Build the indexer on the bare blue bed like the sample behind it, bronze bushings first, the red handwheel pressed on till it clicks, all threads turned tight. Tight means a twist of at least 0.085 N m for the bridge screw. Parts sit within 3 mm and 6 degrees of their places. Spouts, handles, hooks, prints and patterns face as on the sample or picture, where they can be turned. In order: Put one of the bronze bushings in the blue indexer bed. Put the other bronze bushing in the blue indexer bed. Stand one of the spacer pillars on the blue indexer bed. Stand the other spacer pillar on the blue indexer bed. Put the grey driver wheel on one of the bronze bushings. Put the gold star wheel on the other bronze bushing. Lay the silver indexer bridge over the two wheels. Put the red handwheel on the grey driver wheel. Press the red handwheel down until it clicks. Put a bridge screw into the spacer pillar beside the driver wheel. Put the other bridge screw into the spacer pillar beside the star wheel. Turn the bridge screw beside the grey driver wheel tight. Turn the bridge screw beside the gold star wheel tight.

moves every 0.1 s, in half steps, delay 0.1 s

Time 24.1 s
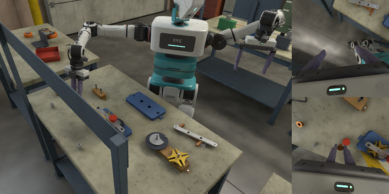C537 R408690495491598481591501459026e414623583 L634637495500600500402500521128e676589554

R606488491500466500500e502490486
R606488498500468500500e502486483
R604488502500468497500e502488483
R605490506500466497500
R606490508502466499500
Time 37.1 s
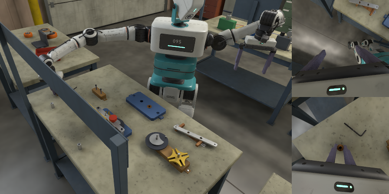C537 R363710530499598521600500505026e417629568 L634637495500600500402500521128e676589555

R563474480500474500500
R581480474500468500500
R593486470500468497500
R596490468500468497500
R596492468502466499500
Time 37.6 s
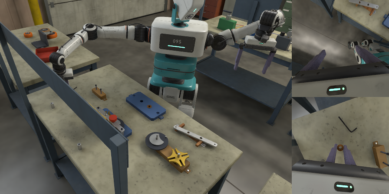C537 R380704524493598519595501531026e414625579 L634637495500600500402500521128e676589555

R594492469502464499500e502490499
R592490473500464497500e501490494
R593490478500466497500e501494494
R596492481500466497500e502494489
R598492484500464497500e502492483
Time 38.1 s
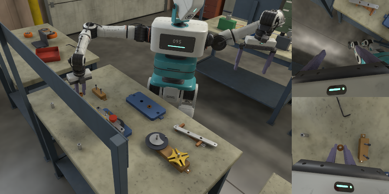C537 R406701517486598516580501560026e414624580 L634637495500600500402500521128e676589555

R599492486500464497500
R600492487500466500500
R601492492500468500500
R601492494500468497500
R600492497500468497500e512486456
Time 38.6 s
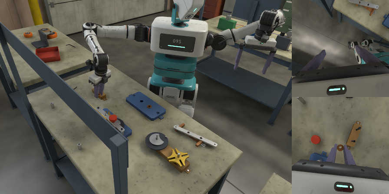C537 R434699513481598511555501583026e416622573 L634637495500600500402500521128e676589555

R602492499502468499500e516478448
R603492500502468499500
R601492502502466499500
R601492504500466497500
R602492503500466497500
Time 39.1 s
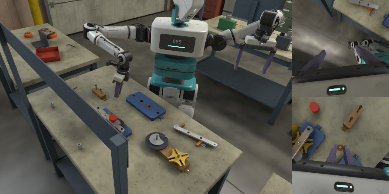C537 R462696513479598506526500597026e421617558 L634637495500600500402500521128e676589555

R601494502499466498500e545484426
R600500503500468500500e552482423
R594508502502470499500e558490427
R571520502500470497500
R544530499499472498500
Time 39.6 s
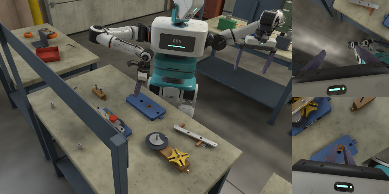C537 R490696514478598499494500600026e435614537 L634638495500600500402500521128e676589555

R520530500499480498500
R506524501502488499500
R500514500
hold
R500500500
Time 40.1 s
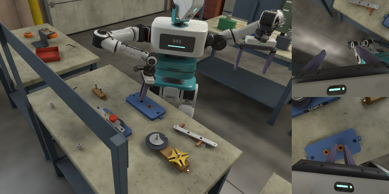C537 R496702514480598496478500598026e439617532 L634637495500600500402500521128e676589555

hold
R500500500
R500504500
R500508500
R500510500
R500508500
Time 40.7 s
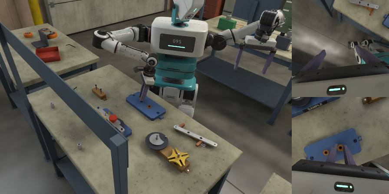C537 R496703514480598496478500598026e439618532 L634637495500600500402500521128e676589555

R500508500
R500510500
R502510499
R502508499
hold
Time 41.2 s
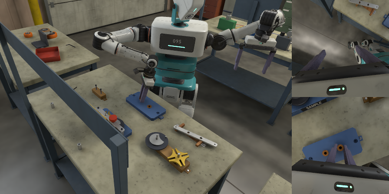C537 R496706514479598496478500598026e439619531 L634637495500600500402500521128e676589555

R500508500
hold
hold
R500504500
R500502500500500500510
R500500500500500500508
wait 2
R500500500500500497500
